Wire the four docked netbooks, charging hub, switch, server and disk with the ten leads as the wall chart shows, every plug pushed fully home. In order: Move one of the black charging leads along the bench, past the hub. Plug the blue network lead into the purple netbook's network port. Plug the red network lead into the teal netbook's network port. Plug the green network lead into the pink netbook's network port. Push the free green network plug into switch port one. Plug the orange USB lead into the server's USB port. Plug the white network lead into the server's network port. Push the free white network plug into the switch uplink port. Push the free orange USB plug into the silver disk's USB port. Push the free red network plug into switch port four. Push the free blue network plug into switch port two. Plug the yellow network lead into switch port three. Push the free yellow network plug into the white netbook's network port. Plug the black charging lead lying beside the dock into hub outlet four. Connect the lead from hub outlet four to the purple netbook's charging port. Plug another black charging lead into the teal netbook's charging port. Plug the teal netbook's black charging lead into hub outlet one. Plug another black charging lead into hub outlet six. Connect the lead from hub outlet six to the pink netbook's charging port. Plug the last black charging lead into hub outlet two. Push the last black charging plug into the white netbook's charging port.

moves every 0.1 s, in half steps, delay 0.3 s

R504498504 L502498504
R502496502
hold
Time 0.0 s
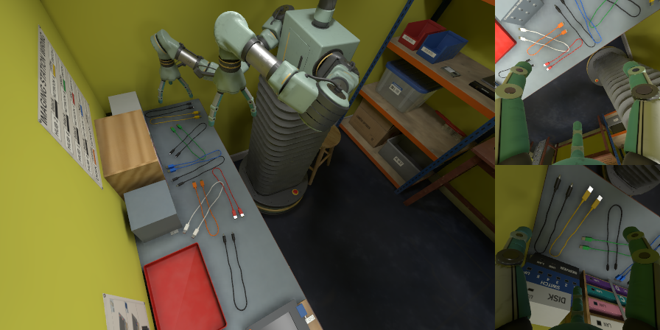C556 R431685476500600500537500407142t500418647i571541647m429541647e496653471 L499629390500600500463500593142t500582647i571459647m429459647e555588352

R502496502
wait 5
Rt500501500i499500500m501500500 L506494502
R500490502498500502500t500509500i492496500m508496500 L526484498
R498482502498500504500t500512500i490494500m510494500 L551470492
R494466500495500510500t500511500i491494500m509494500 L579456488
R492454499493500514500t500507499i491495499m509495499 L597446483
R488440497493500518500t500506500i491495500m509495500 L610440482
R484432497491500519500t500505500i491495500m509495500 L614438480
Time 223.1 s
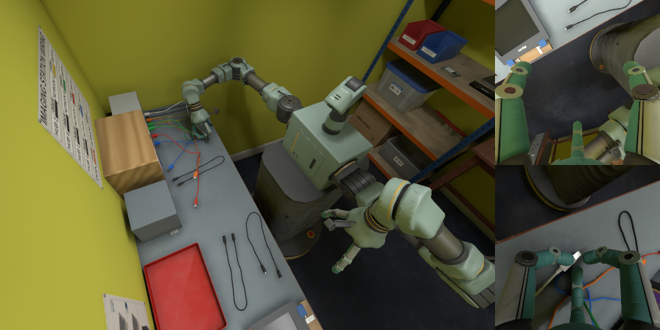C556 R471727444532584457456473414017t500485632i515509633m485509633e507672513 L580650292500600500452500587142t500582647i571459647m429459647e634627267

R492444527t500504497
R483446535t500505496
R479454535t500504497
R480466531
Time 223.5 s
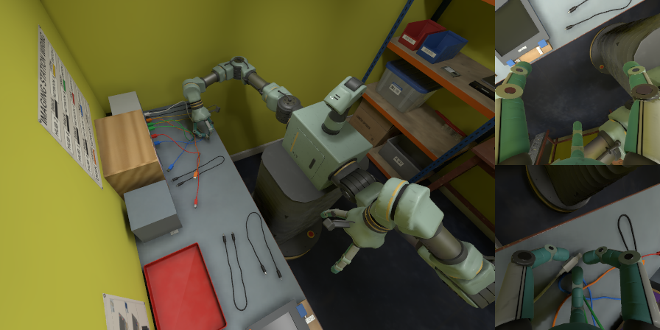C556 R472725446532584457456473414022t500478637i515509633m485509633e509671514 L580650292500600500452500587142t500582647i571459647m429459647e634627267

R487478519
hold
hold
hold
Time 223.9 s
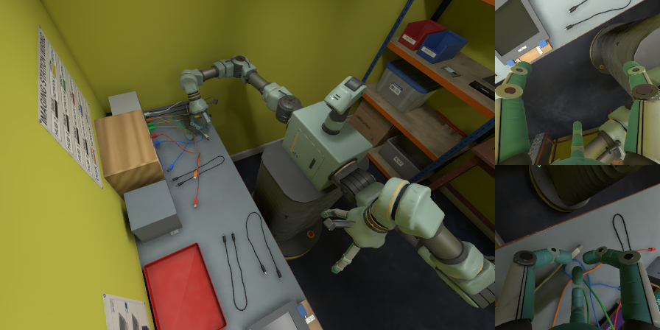C556 R469717452533584457456473414019t500483633i515509633m485509633e510670515 L580650292500600500452500587142t500582647i571459647m429459647e634627267

hold
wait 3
R509514485t500497500i502501500m498501500
R514530471500498500500
R519542459500496500500m498501500
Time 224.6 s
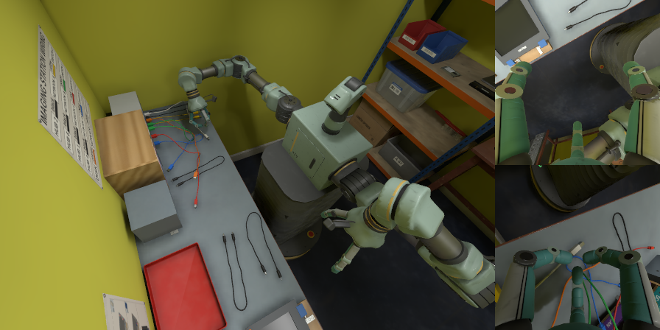C556 R468716453533584457457473414019t500483633i515509633m485509633e510670514 L580650292500600500452500587142t500582647i571459647m429459647e634627267

R517546459500496500500i501501500
R514546467
R512544477500498500500
R509536487
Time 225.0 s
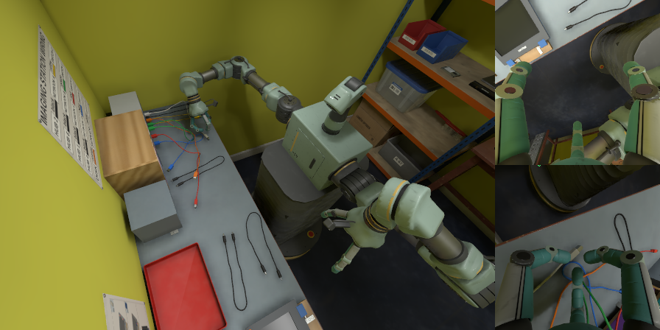C556 R470721448533584457458473414023t500480633i517510633m483510633e509671514 L580650292500600500452500587142t500582647i571459647m429459647e634627267

R504526494
R502514498
hold
R502502500
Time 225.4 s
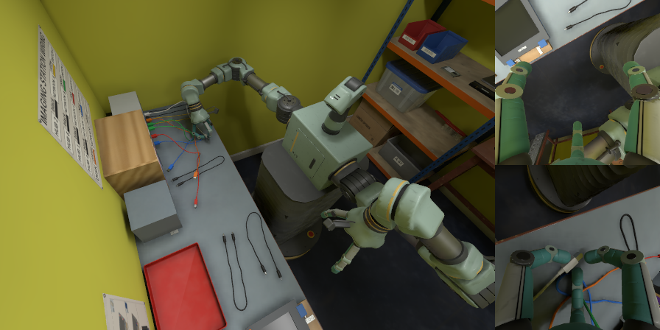C556 R472729445534584458459473413024t500480633i517510633m483510633e507672512 L580650292500600500452500587142t500582647i571459647m429459647e634627267

Rt500505500i496497500m503498501
Rt500506500i495497500m504498501
Rm504497500
Rt500504500i495497500m505497500
Rt500504500i495497500m501499500
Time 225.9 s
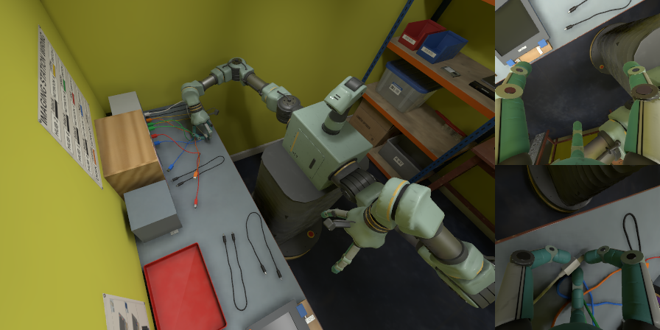C556 R471730444534584458459473413023t500480633i517510633m484510632e507672512 L580650292500600500452500587142t500582647i571459647m429459647e634627267

Rt500500499i499499499m501498499
Rt500503498i495497497m505496497
Rt500504497i495497496m507495496
R506498498
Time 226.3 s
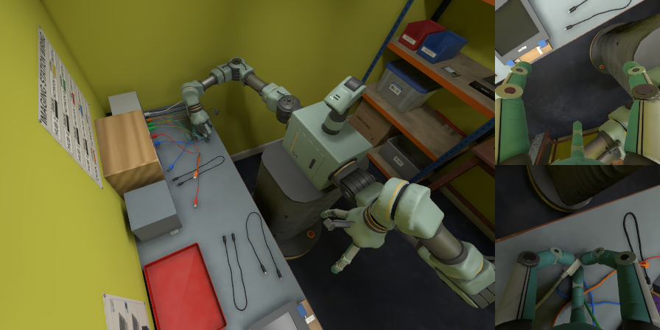C556 R471730445534584458459473413013t500486633i511507634m487509634e507672512 L580650292500600500452500587142t500582647i571459647m429459647e634627267

R513494491500502500500
R523488482500506500500
R536488469500512500500
R543492463500516500500t500503498i499499500m505496497
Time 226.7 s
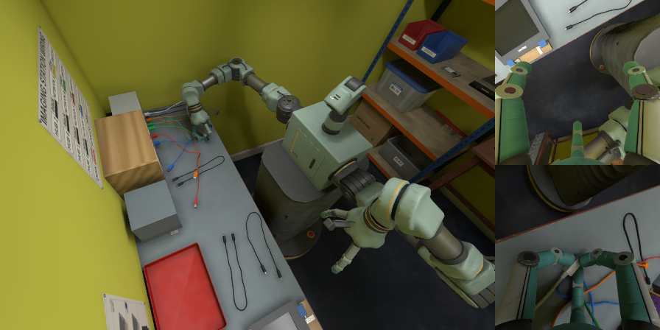C556 R471730444534584458459473413010t500487633i509505631m487509633e507672512 L580650292500600500452500587142t500582647i571459647m429459647e634627267

R541500465500514500500
R532506470500512500500
Rt500501498i501501500m502498497
R511502491t500497499i506504501m498500498
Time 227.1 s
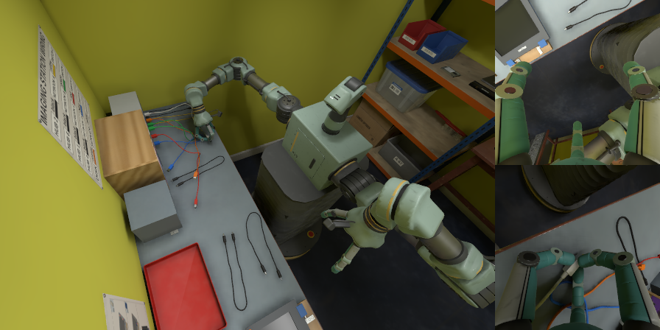C556 R476729440531584456454473415009t500487633i508505631m487508634e509672514 L580650292500600500452500587142t500582647i571459647m429459647e634627267

Rt500494500i509505502m496501499
Rt500494500m495502500
Ri505503501
hold
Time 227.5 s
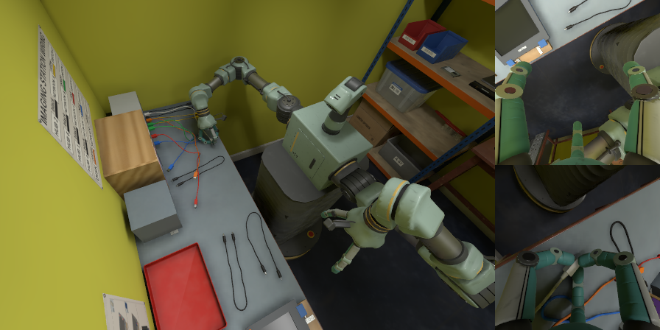C556 R479730437529584455450473418011t500486632i509505631m487508632e510672515 L580650292500600500452500587142t500582647i571459647m429459647e634627267

hold
R502496500
R500482502
R500468504
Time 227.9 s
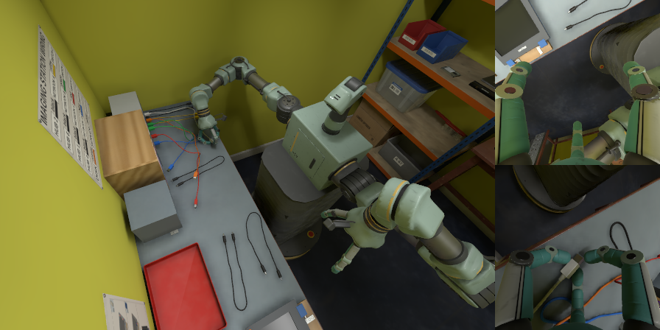C556 R480730436529584455450473418024t500480632i517510633m483510632e510672515 L580650292500600500452500587142t500582647i571459647m429459647e634627267

R493452514
R486444523
R482444531
R482452533
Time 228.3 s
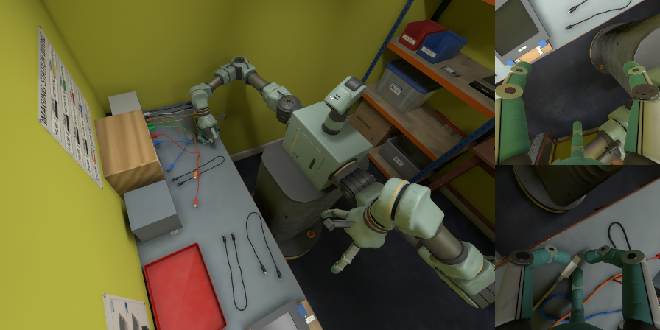C556 R480728437529584455450473418025t500480632i518510633m482510633e510672515 L580650292500600500452500587142t500582647i571459647m429459647e634627267

R484462529
R486472523
R493482514
hold
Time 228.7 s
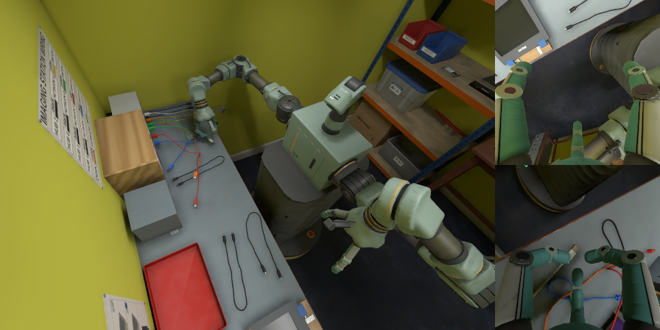C556 R477720441529584454450473418025t500480632i518510633m482510632e511670516 L580650292500600500452500587142t500582647i571459647m429459647e634627267

R502494502
Rt500503501i497498500m503498500
Rt500502500i497498499m502498499
Rt500503500i498499500m502499500
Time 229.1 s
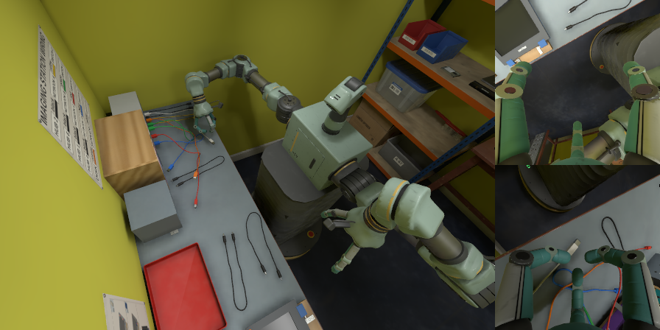C556 R475717444529584454450473418025t500480632i518510633m482510632e512670516 L580650292500600500452500587142t500582647i571459647m429459647e634627267

Rt500502499i498499498m502499499
Rt500499500i499500500m500500501
Rt500501499i497498499m502499499
Rt500499501i501500501m500500501
Rt500501501i501500501
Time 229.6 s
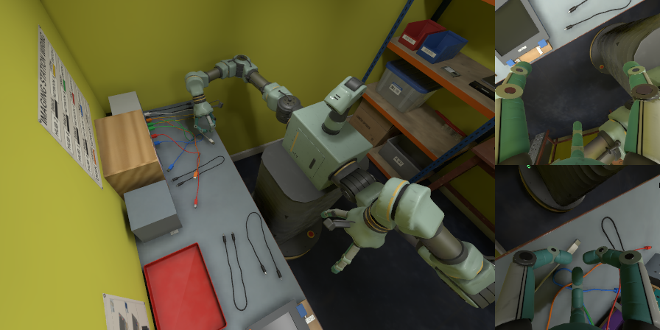C556 R475716444529584455450473418018t500483632i514508632m485509632e512670516 L580650292500600500452500587142t500582647i571459647m429459647e634627267

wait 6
R502512494500488500500t500498500i502501500m499501500
R503528490500476500500
R503538486500464500500
R503540486500460500500
R503538488500462500500
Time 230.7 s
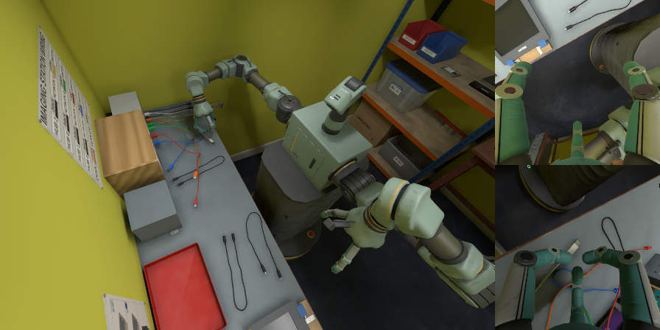C556 R475717444530584455451473417019t500483633i515508633m485509633e511670516 L580650292500600500452500587142t500582647i571459647m429459647e634627267

R503534492500468500500
R504532494500476500500
R504530496500482500500
R502528496
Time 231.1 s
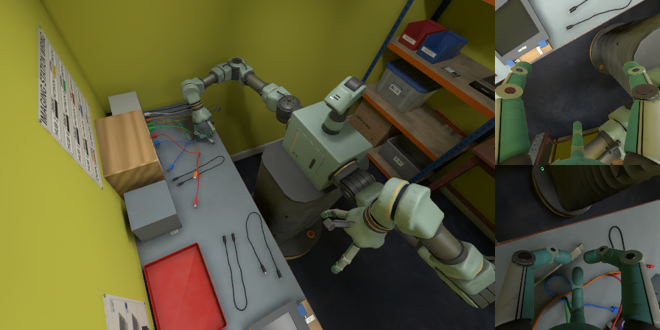C556 R475723442539584462469473409022t500481633i516509633m484509633e505672511 L580650292500600500452500587142t500582647i571459647m429459647e634627267

R502524498
R500516502
R498508504
R498506504t500499500
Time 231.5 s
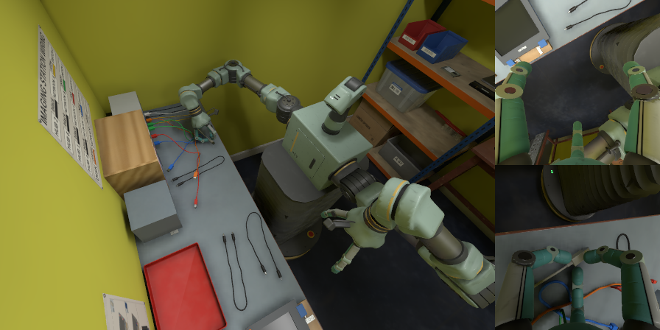C556 R476729441543584467480473406022t500481633i517509633m484509633e502673508 L580650292500600500452500587142t500582647i571459647m429459647e634627267

Rt500504501i496498500m503497500
R498506504t500505501i495498500m504496500
Ri495498500
Rt500505500i495497500m504496500
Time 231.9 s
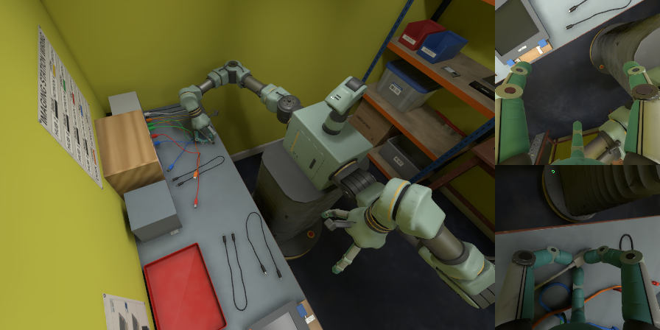C556 R476730441543584467480473406021t500482632i517509633m485510633e502674508 L581650292500600500452500587142t500582647i571459647m429459647e634627267

Rt500505500i499499500m500499500
Rt500505499
Rt500502498i496498498m503497498
Rt500502497i493496496m505495496
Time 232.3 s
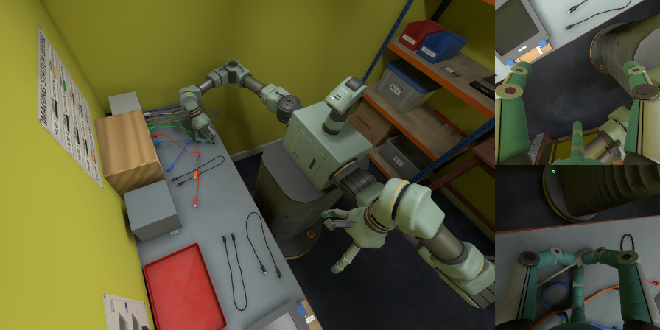C556 R475730442543584467480473406013t500487633i514507633m488508633e502674508 L580650292500600500452500587142t500582647i571459647m429459647e634627267

hold
R500502500t500503498
R502500500
R502498500
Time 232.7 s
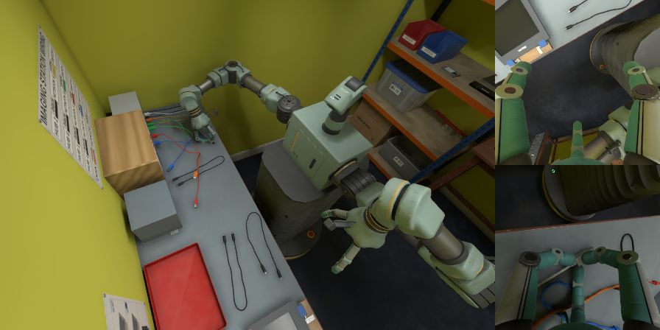C556 R475730442543584467480473406012t500488633i514507633m489508633e502674508 L580650292500600500452500587142t500582647i571459647m429459647e634627267

R502496500
R502492500
R502488500
R502482500i499500500m504498498
R502474500m502499499
R502466500i500500501m502498499
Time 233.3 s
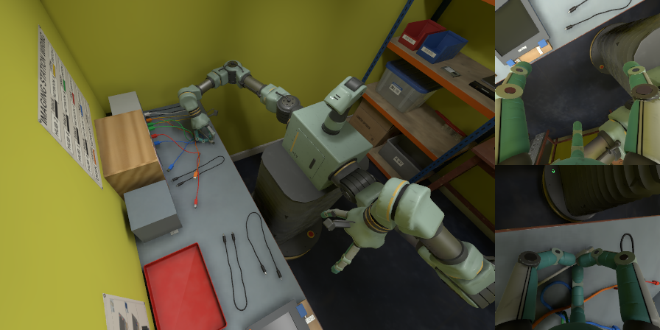C556 R475730442543584467480473406008t500488633i509505630m489507632e502674508 L580650292500600500452500587142t500582647i571459647m429459647e634627267

R502460500i501500501m502498499
R502460500i500500501
R502464500
R502474500t500502499
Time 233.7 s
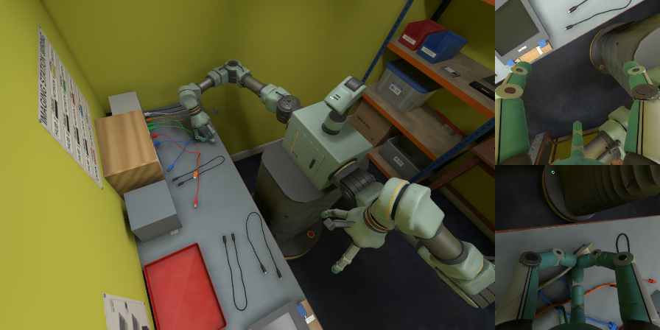C556 R475727442543584467480473406004t500489632i508505630m491506632e502673508 L580650292500600500452500587142t500582647i571459647m429459647e634627267

R502484500
hold
hold
hold
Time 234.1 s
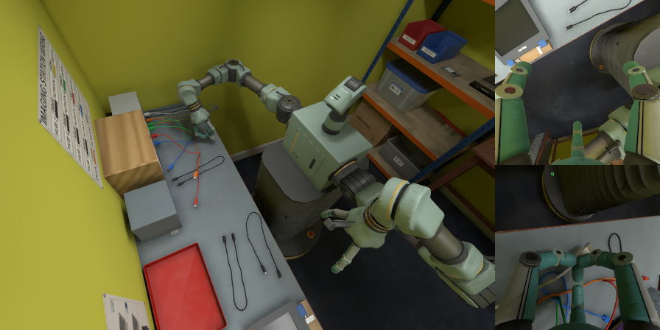C556 R475721442543584467480473406004t500489632i508504630m491506632e502672508 L580650292500600500452500587142t500582647i571459647m429459647e634627267

R502480500500490500500t500504498i497498499m505496497
R500464500498478500500t500506496i495497496m508495494
R494450502498464498500t500507496i495497496
R486446505498452498500i496497497m509494494
R473448512500440498500
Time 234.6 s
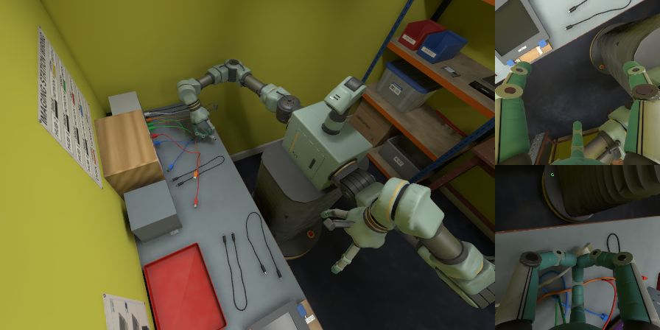C556 R475721442543584467480473406004t500490632i508504630m491506632e502672508 L580650292500600500452500587142t500582647i571459647m429459647e634627267

R463454517500432498500t500507495i494497496m510493492
R456464521500428496500t500509494i493496495m511492491
R452472523500426496500i492495494m512491490e448430420
R452480523500424496500e458414419
